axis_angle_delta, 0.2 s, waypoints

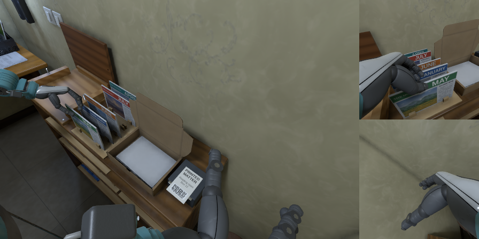R 498 -372 476, 96 26 -10, 23 -93 -28, 96, tips 15 -12 123, 21 106 124, 4 106 125. L 448 271 176, 20 -54 -82, -98 -15 -14, 19, tips 15 -30 125, 21 -64 125, 4 -64 125. Base. Camera 350 -372 700, 51 47 -72, 72 -70 6

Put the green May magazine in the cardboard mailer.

right position: 0.0 0.0 0.0
left position: 0.0 -0.8 -2.0; gripper: 1.9; thumb: 0.0 0.0 0.0; index: 0.0 0.0 0.0; middle: 0.0 0.0 0.1
